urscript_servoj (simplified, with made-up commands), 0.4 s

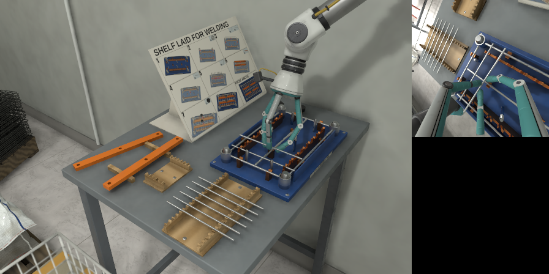R joints 48 114 -84 110 125 -41 106, 270 -592 63, 28 31 -91, -60 -68 -42, 18, tips 0 -2 198, 19 12 200, -19 11 200. Torso joints 433. Base. Camera 468 234 640, -3 -84 -55, -100 5 -3
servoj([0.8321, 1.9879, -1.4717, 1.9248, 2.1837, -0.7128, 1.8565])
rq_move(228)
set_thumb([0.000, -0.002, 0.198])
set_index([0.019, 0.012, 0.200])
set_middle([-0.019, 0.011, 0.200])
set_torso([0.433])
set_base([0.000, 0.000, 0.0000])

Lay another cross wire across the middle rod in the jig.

servoj([0.8365, 1.9815, -1.4823, 1.9218, 2.1873, -0.7028, 1.8392])
rq_move(250)
set_thumb([0.000, 0.002, 0.196])
set_index([0.017, 0.008, 0.199])
set_middle([-0.017, 0.007, 0.199])
set_base([0.000, 0.000, 0.0002])
